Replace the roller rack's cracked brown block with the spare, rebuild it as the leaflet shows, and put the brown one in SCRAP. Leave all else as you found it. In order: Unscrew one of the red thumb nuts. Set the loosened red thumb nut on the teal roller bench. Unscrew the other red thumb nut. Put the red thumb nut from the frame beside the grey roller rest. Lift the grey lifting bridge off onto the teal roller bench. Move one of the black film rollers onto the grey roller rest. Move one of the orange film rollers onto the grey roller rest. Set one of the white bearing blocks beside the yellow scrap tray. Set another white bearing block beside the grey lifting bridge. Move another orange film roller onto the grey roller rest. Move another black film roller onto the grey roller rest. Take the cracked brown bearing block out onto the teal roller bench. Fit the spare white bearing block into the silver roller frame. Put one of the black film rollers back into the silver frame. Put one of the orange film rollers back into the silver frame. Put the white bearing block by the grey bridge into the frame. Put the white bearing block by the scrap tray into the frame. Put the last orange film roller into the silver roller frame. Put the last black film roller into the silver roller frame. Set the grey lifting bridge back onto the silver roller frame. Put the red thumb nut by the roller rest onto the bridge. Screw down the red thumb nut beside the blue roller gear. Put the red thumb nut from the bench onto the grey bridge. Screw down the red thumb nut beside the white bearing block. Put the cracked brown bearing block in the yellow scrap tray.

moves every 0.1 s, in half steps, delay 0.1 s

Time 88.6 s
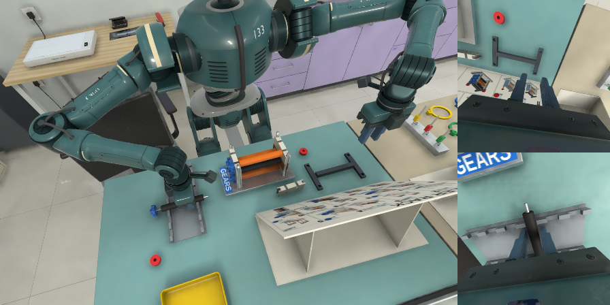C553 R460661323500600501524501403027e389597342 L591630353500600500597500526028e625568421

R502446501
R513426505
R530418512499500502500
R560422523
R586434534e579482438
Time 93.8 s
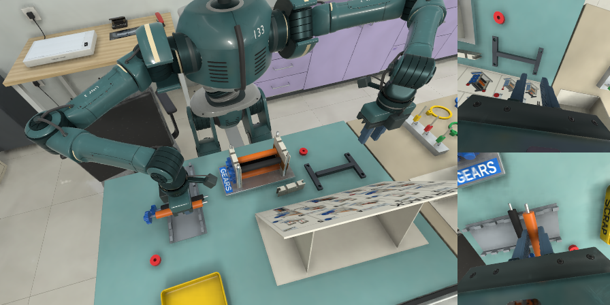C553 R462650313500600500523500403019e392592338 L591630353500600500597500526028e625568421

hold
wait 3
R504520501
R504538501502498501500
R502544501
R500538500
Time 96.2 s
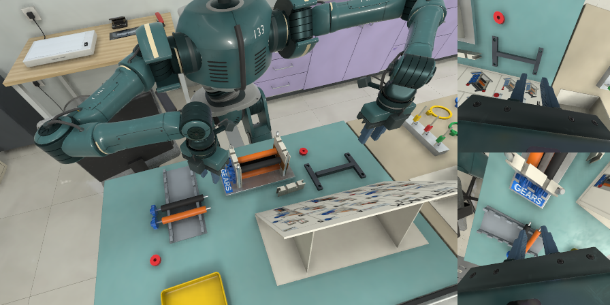C553 R482633330500600499590500455030e406589328 L591630353500600500597500526028e625568420

R572466567502406501500
R556484553502426501500
R538498537501448498500
R519504517501474498500
hold
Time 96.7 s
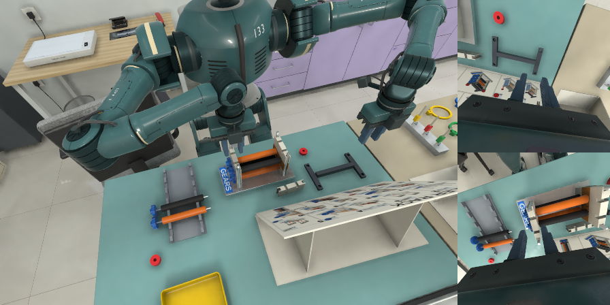C553 R497627344500600499597500523030e427585321 L591630353500600500597500526028e625567420

hold
hold
hold
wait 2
R498516499
R498530499
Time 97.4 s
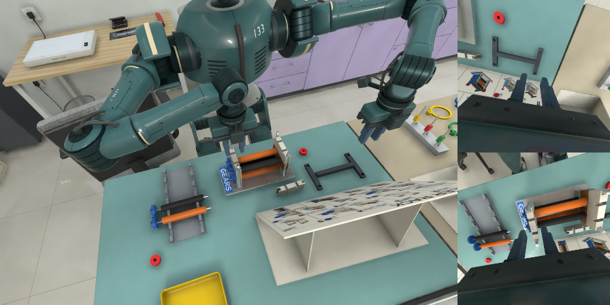C553 R497628344500600500597500524030e428586321 L591630353500600500597500526028e625567420

R500542500
R499544502
R499538502
R500526500500500500478
R500514500
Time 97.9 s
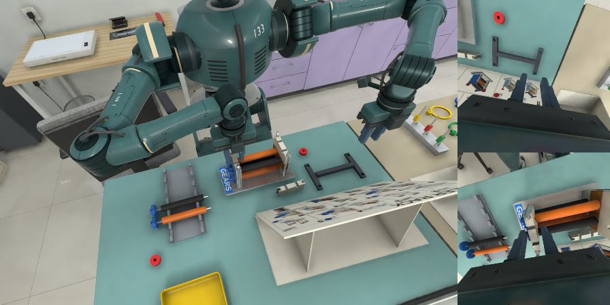C553 R497638345500600500597500524030e427591321 L591630353500600500597500526028e625567420

hold
hold
hold
hold
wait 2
R503472499
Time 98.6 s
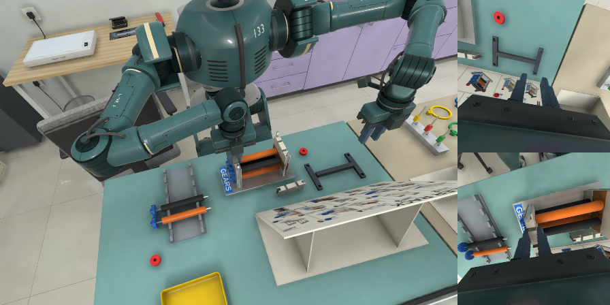C553 R497639345500600500597500524014e427592321 L591630353500600500597500526028e625567420

R501444498
R501418498
R500412489500506500500e498432499 Le499500502
R490436454500524500500e478438507
R482472418498546499500e456468512
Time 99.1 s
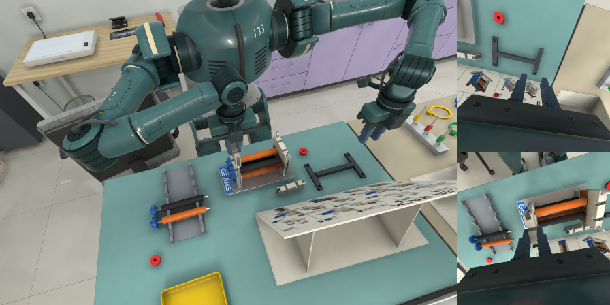C553 R497624344500600501597500522014e427583321 L591630354500600500597500526028e625567421

R476512399500556500500e456498512
R475540394500558500500e463518510
R478562399498556499500
R479576408498552499500
R480584411497550501500
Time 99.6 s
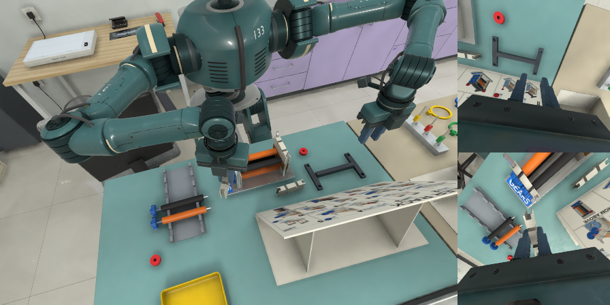C553 R491628319500600501597500475014e417582323 L591630353500600500597500526028e625568421

R480584412497550501500
R482578418498548499500
R483570426498542499500
R489554441498532499500
R493540459498522499500
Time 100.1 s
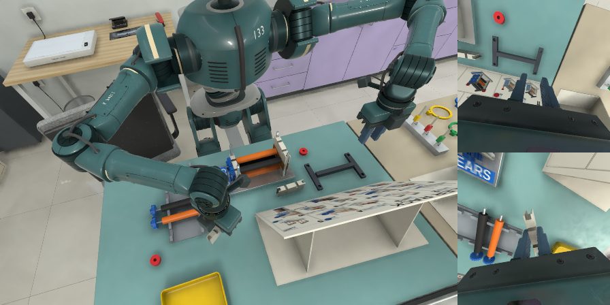C553 R485649296500600500576501436014e416592324 L591630353500600500597500526028e625568421

R496522480500512500500
R500508494500504500500
hold
hold
hold
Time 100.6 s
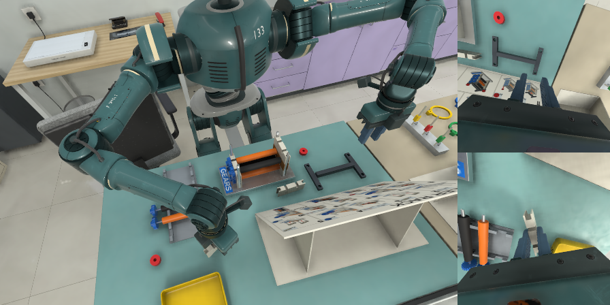C553 R484654291500600500569500428014e418594324 L591630353500600500597500526028e625568421

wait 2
R499516502
R501532503501500498500
R501532503
R500520500500500500516
R500510500
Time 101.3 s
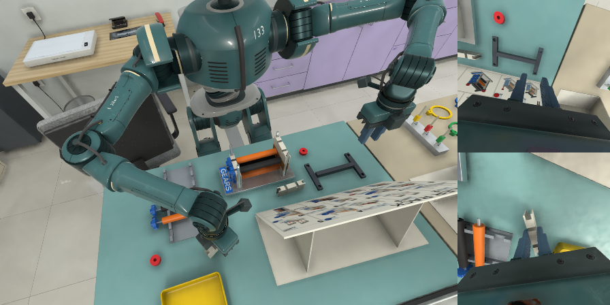C553 R484659291501600500569500428014e418596324 L591630353500600500597500526028e625568421

R500504500
hold
hold
hold
R500472500 L472500501
R496444499500502500497 L442498501
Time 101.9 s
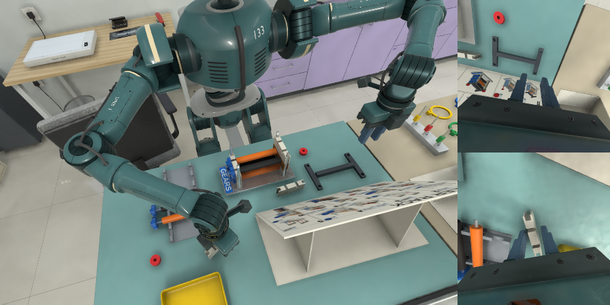C553 R484661291500600500569500428030e418597324 L591630353500600500597500526028e625568421

R477424494500512500500 L413496501
R451418487500522500500 L394496501500502500500
R424422480500536500500 L386496500e469468430
R407434476500546500500 L383494502e460464425
R403444475499548502500 L383494502e453468422
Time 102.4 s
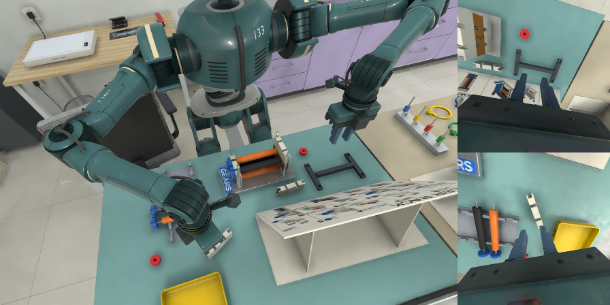C553 R475642289501600500557500418027e410589326 L568630354501600500597499525028e620563407

R412452478501542503500 L385496502499502502500e445474422
R433462481502534501500 L394498501e441478427
R453472488500524500500 L406496501e441480437
R475486493 L425496502e449486451
L447498501e463490466
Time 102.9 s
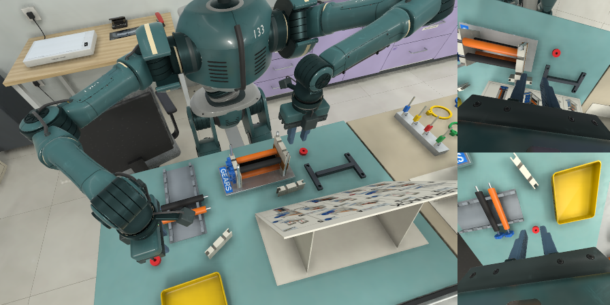C553 R454630284501600500525500403027e399584333 L539628355500600500597500524028e605555387

L472500501
L492500499
hold
hold
R500500500500502500500 L500500500
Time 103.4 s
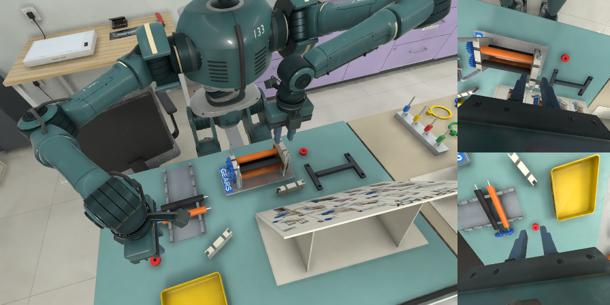C553 R453629284500600500524500403027e398584333 L532628355500600500597500524028e599554383

hold
R500500500500500500500
hold
hold
L501514503
L501530504500498500500
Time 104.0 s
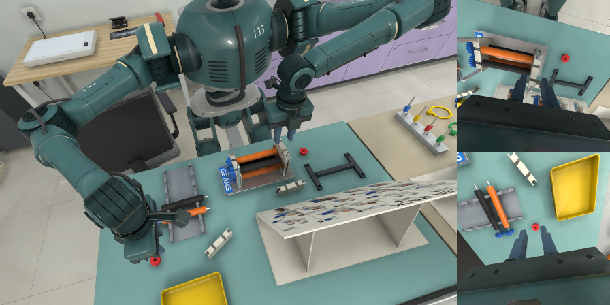C553 R453629284500600500524500403027e398584333 L532628355500600500597500524028e599554383

L501542504
L499546502500498500500
L500540500
L500528500500500500479
L500514500
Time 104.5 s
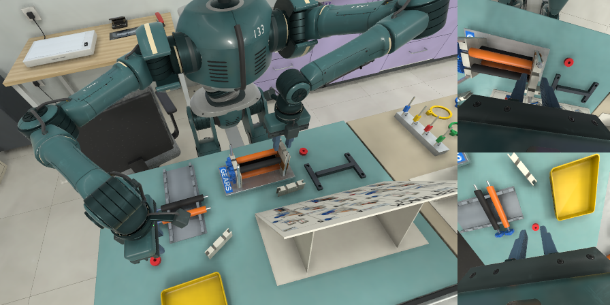C553 R453630284500600500524500403027e398584333 L532638356500600500597500526028e599559380

hold
hold
hold
hold
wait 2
L500474500
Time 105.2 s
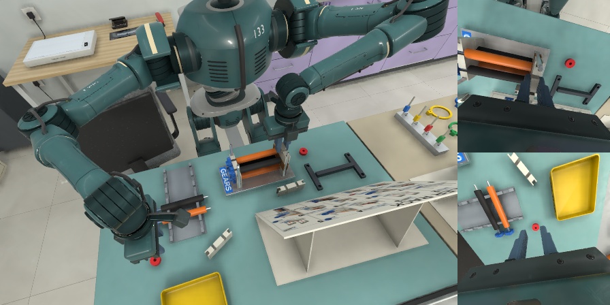C553 R453629284500600500524500403027e398584333 L532640356500600500597500525014e599560379

L500446500e502470518
L500420500e503458527
L506416502500494500500e506460532
L532446511500470500500e525476543
L560490523502446501500e545494554
